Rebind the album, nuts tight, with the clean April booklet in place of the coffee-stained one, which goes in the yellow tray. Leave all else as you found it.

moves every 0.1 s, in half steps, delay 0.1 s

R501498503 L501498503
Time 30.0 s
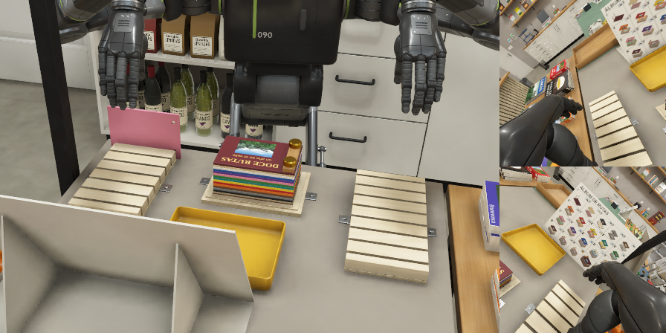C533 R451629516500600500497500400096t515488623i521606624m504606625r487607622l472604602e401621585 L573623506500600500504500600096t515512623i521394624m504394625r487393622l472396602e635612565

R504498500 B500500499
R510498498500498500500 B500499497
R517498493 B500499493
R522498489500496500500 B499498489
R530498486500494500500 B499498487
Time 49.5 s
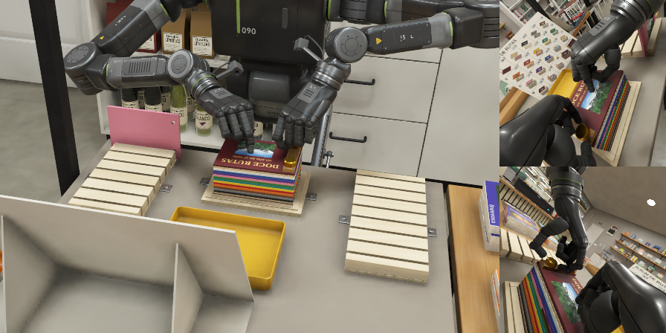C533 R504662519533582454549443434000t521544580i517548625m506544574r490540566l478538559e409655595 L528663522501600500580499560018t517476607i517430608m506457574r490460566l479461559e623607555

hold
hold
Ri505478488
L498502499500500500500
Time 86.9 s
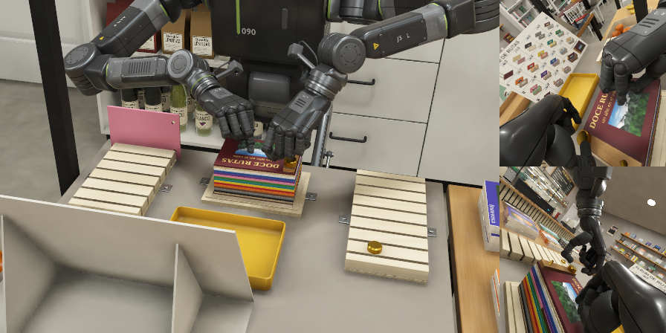C533 R505662519534582454549443434000t521544580i517548625m506544574r490540566l478538559e409656594 L523659506500600501580500560016t517475605i517432606m507456572r490460564l479461558e613597550

Lt500502501i500498501m500500502r500500502l500500502
Ll500500501
Lt500501501
L499502497500500500500
hold
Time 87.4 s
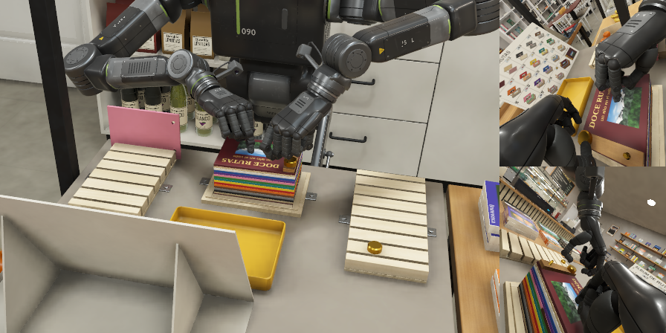C533 R504662519534582454549443434000t521544580i517548625m506544574r490540566l478538559e409656594 L523659505500600501585500553018t517476606i517430607m507456574r490460566l479461560e613598550

L501504498
L505510496500502500500
L507518495
L507520495498502499500
Ri504480490 L505514496
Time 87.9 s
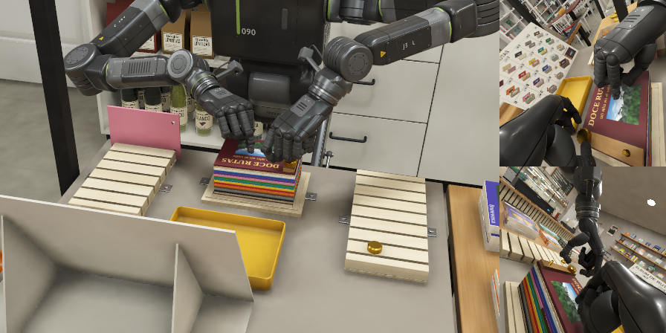C533 R504662519534582454549443434000t521544580i517548625m506544574r490540566l478538559e409656594 L524661505500600501585500552018t517476607i517430607m507456574r490460566l479461560e614599550

L502508496
hold
hold
hold
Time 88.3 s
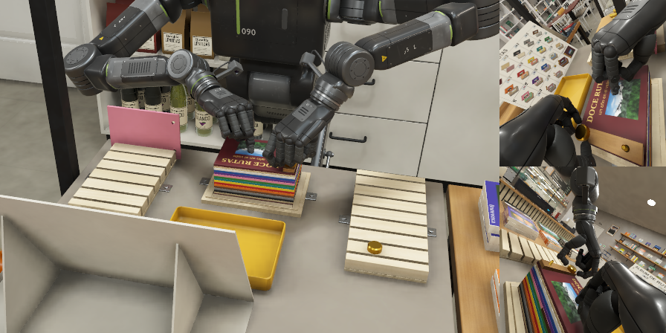C533 R504662519534582454549443434000t521544580i517548625m506544574r490540566l478538559e409656594 L525663505500600500586500552018t517476607i517430607m507456574r490460566l479461560e614600550

L499502497
L499504497t501497500i500502501
Lt501495500i500505501
Li500505500
Li500505500
Ri504479489 Lt499503500i500501500
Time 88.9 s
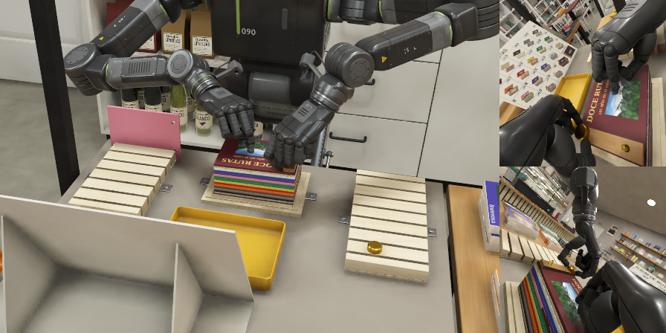C533 R504662519534582454549443434000t521544580i517548625m506544574r490540566l478538559e409656594 L525663505500600500586500552013t517473607i517434608m507456574r490460566l479461560e614600550

Lt500493496i502509495m500500498r500500498l500500499
Lt502482491i504518489m500500497r500500497l501500497
Lt503475488i505523485m500500497
Lt502477488m500500497r500500497l501499497
Ri504479489 Lt502475487i502525484m500500497r500500497l501499497
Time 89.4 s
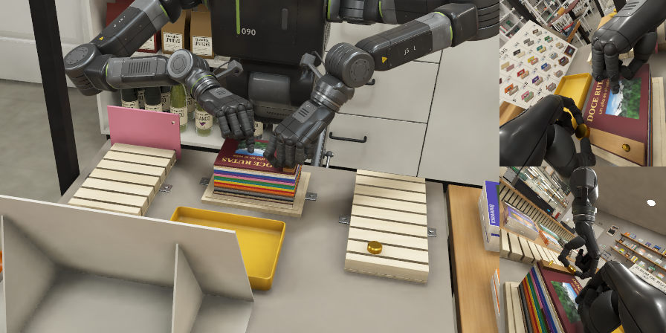C533 R505662519534582454549443434000t521544580i517548624m506544574r490540566l478538559e409656594 L525663504500600500586500552011t518471606i521435608m507456572r490460564l479461557e614600550

Lt503478489i504524486m500500497r500500497
Lt504476486i505526483m500500497r500500497l500500498
Lm500500497r500500497l500500498
Lt504475486m500500497l500500498
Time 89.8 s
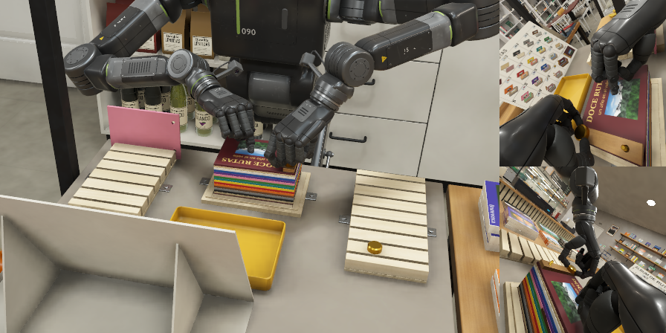C533 R505662519534582454549443434000t521544580i517548625m506544574r490540566l478538559e409656594 L524663505500600500586500551011t516471607i518435609m507456568r490460560l479460554e614600550

Lm500500497r500499498l500499498
Ri505478489
L499502497502486501500m500499498r499499499
L498502499503464499500
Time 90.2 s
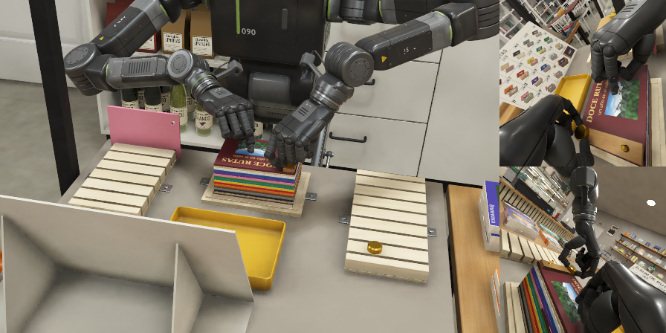C533 R505662519534582454549443434000t521544580i517548625m506544574r490540566l478538559e409656594 L524663505500600500586500551010t516471607i518435609m507456564r491459557l479459552e614600550

L498502499501448498500r499499499l500499499
L498502499500442500500
L498502499500438500500e477478493
L496502498500438500500t508475485r500498499
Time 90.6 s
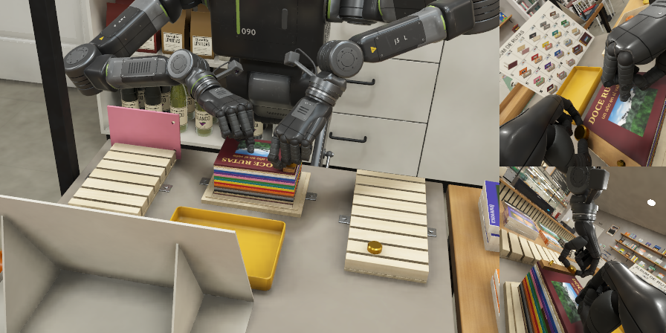C533 R505662519534582454549443434000t521544580i517548625m506544574r490540566l478538559e409656594 L524663505500600500567500574010t513471607i518436608m507455563r490458557l478458551e613597550

L496502500500438500500
L498502499500438500500
L498502499502438501500e455482483
L501502498503438499500t513475485i505524484
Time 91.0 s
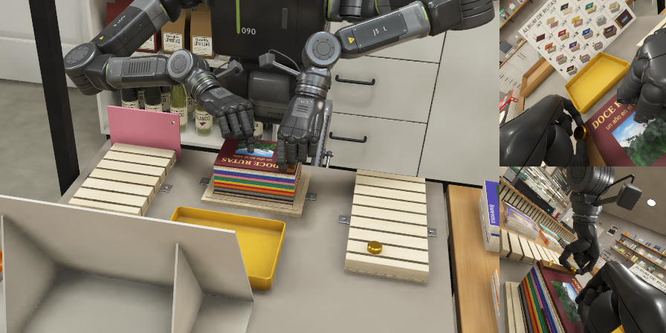C533 R505662519534582454549443434000t521544580i517547624m506544574r490540566l478538559e409655594 L524663505499600499532501595010t509470607i519436608m507455563r490457556l478458551e607594547

L501502498501438498500
Ri505479490 L501502498501436498500
L498502499503436499500
Ri504480490 L496502498503438499500e438492484
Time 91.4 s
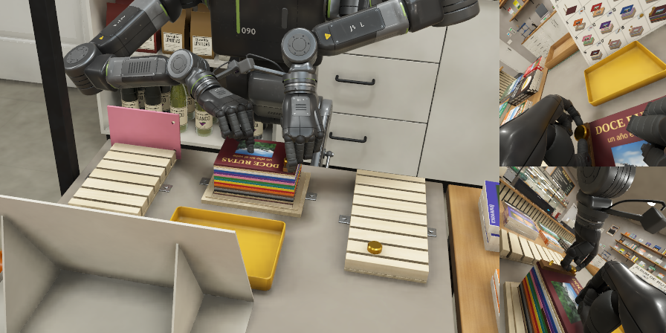C533 R505662519534582454549443434000t521544580i517547624m506544574r490540566l478538559e409655594 L524663505499600499491501600010t513471607i518436608m507455563r490457556l478458551e597592544

Ri504480490 L496502498503438499500
L496502498501438498500
Ri504480490 L496502498502438501500
Ri504480490 L496502498502440501500e447504489
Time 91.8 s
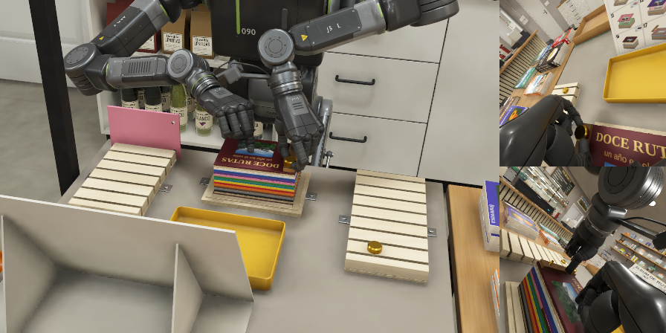C533 R505662519534582454549443434000t521544580i517548624m506544574r490540566l478538559e409656594 L525663505500600499451501587010t515471607i518436608m507455563r490457556l478458551e586591541

L496502498502452501500
L496502498503474499500
hold
L496502498502498501500
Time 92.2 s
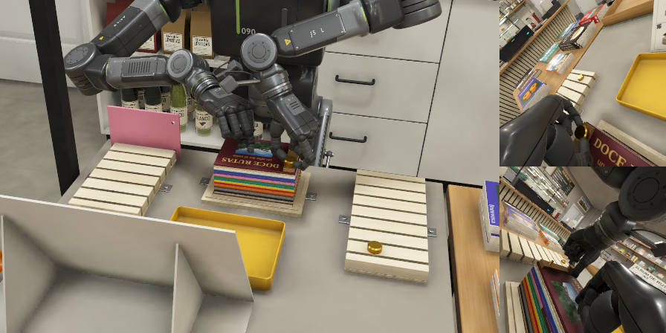C533 R504662519534582454549443434000t521544580i517548625m506544574r490540566l478538559e409656594 L525663505500600499426501568010t515471607i518436608m507455563r490457556l478458551e579592540

hold
Lt509475484i506523484
Ri504480490 Lt507480489i504519489
L498500499502504501500t502493497i501507497
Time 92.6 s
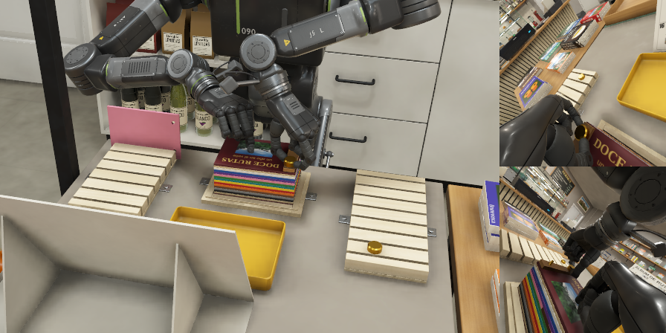C533 R504662519534582454549443434000t521544580i517548625m506544574r490540566l478538559e409656594 L525663505500600499426501567010t515471607i518436608m507455563r490457556l478458551e578592540

Ri504481490 L498500499502506501500t498501500i500500501
Lt498502500i500499500
L498500499502508501500i500498500
L501500498502544501500t499503500i500498500
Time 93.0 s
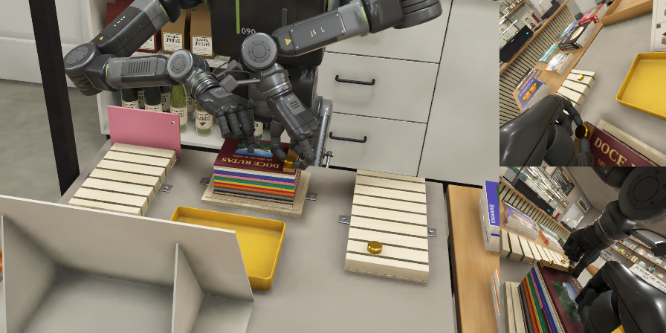C533 R504662519534582454549443434000t521544580i517548625m506544574r490540566l478538559e409656594 L525663505500600499427500569012t516472607i517435609m507455563r490457556l478458551e579592540

Ri504481491 L502500496500586500500t499505500i499494500m500501502r500501501l500501501e572490517
L502500496500608500500t500504499i499495499m500501505r500500503
L502500496500614500500t501502499m500502507r500501504l500501504e603508528
Ri504479490 L500500496500616500500t502500499i500500499m500501507r500503505l501501503
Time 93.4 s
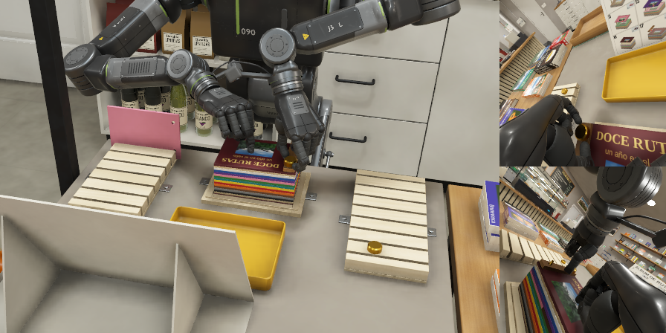C533 R504662520534582454549443434000t521544580i517549625m506544574r490540566l478538559e409656594 L525663505500600500467500594019t515477607i517429608m507456565r490457557l478459551e591591542

L500502496500614500500i500501500m500500506r500502506l501501506e591518533
Ri505478489 L500502496499602502500r500500504
L501500494499592502500r500499503l500501504e548508525
L498500495501584503500r500500502l500500502
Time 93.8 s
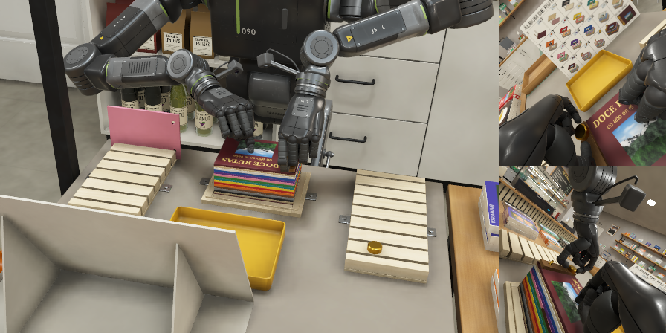C533 R504662520534582454549443434000t521544580i517548625m506544574r490540566l478538559e409656595 L525663505501600500534499594019t516477606i517429608m507457573r490460563l479460556e608594548

L496498494501578503500
L496500494501574503500r500501501e521546499
L498500495500568500500e514562491
L500502496500544500500
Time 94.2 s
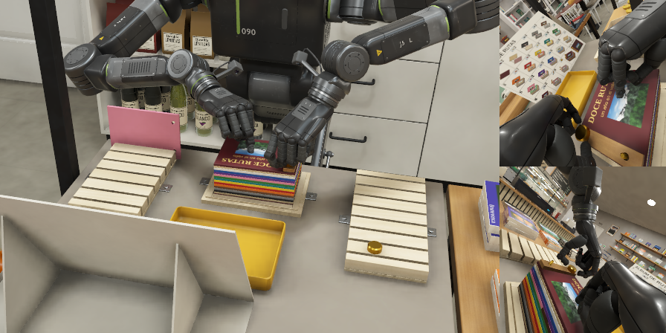C533 R504662519534582454549443434000t521544580i517548625m506544574r490540566l478538559e409656594 L524663505500600500579500561019t517477606i517429608m507457574r490459566l478461559e614598550

hold
hold
hold
hold
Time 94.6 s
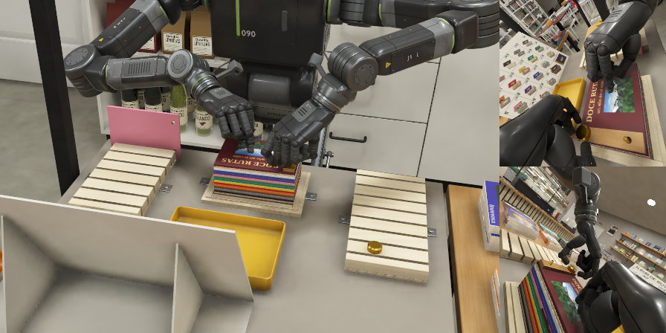C533 R504662519534582454549443434000t521544580i517548625m506544574r490540566l478538559e409656594 L524663504500600500592500539019t517477606i517429608m507456574r490460566l478461559e615604549

hold
hold
L501502498
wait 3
L498502499
L497502501t500498500i500503500
Lt501495500i501505500
